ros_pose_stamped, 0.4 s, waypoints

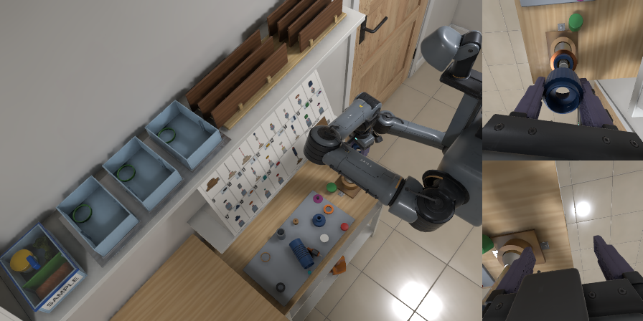R 451 -108 123, 0 0 -100, 0 -100 0, 94. L 397 2 267, 0 0 -100, 97 -25 0, 54. Base. Camera -17 803 1694, 45 -28 -85, -72 -67 -16
right_pose: {position: {x: 0.4506, y: -0.1081, z: 0.1228}, orientation: {x: -1.000, y: 0.000, z: 0.000, w: 0.000}}
right_gripper: {position: 0.0940}
left_pose: {position: {x: 0.3967, y: 0.0022, z: 0.2666}, orientation: {x: 0.791, y: 0.611, z: 0.000, w: 0.002}}
left_gripper: {position: 0.0538}
base: {forward: 0.0000, left: 0.0000, turn_left: 0.000}

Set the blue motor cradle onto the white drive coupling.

right_pose: {position: {x: 0.4503, y: -0.1078, z: 0.1234}, orientation: {x: -1.000, y: 0.000, z: 0.000, w: 0.000}}
left_pose: {position: {x: 0.4003, y: 0.0219, z: 0.2466}, orientation: {x: 0.790, y: 0.612, z: 0.000, w: 0.003}}
left_gripper: {position: 0.0440}
base: {forward: 0.0001, left: 0.0003, turn_left: 0.000}
